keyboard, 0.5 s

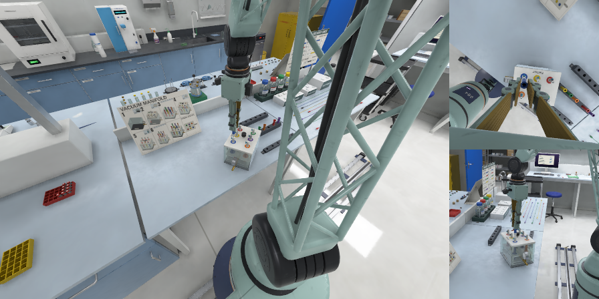R 46 457 574, 0 100 1, 40 -1 92, 18. Base. Head -33 48. Camera 727, 0 74 67, 100 0 0

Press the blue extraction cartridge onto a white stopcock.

> f16 x18
